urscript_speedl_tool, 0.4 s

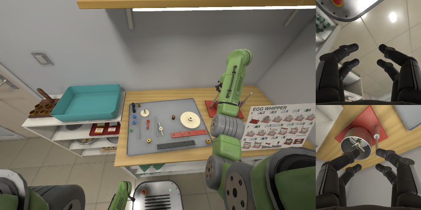R 428 478 521, 28 93 23, -79 9 61, 32, tips 18 -24 147, 18 23 147, -18 24 147, -18 -24 147. L -261 1074 3, -23 97 -11, -45 -21 -87, 40, tips 18 28 147, 18 -28 147, -18 -28 147, -18 28 147. Base. Camera 1583, 0 77 64, 100 0 0

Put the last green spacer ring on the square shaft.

speedl(in_tool([0.203, 0.172, -0.025, -0.22, 0.09, -1.06]), a=5) # right
rq_move(190) # right
set_thumb([0.000, 0.000, 0.000]) # right
set_index([0.000, 0.000, 0.000]) # right
set_middle([0.000, 0.000, 0.000]) # right
set_ring([0.000, 0.000, 0.000]) # right
speedl(in_tool([0.000, 0.000, 0.000, 0.00, 0.00, 0.00]), a=5) # left
rq_move(175) # left
set_thumb([0.000, 0.000, 0.000]) # left
set_index([0.000, 0.000, 0.000]) # left
set_middle([0.000, 0.000, 0.000]) # left
set_ring([0.000, 0.000, 0.000]) # left
set_base([0.000, 0.000, 0.000])
